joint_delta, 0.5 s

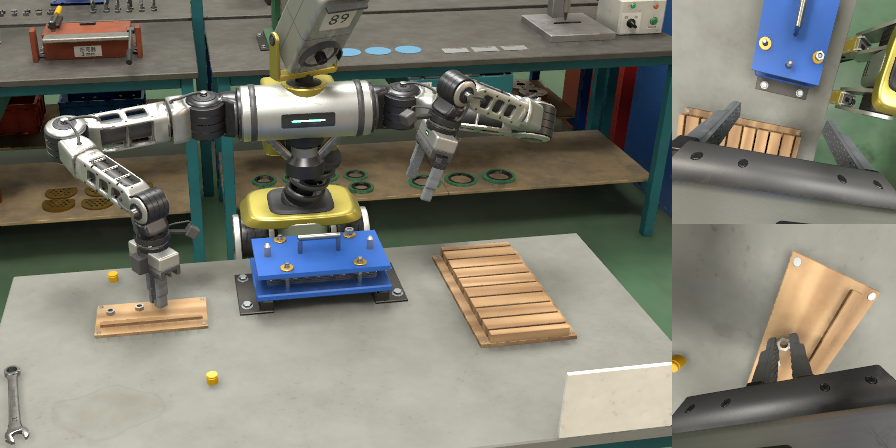R joints 83 79 -96 119 82 -79 -84, 352 -342 29, 0 0 -100, 82 57 0, 16. L joints 83 67 -53 128 115 -98 -23, 312 202 233, 1 -31 -95, -100 -1 0, 110. Torso joints 403. Base. Camera 1961 -243 1002, -88 14 -45, 16 99 1

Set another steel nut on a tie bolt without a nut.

R546449557612553406702484 B500500500
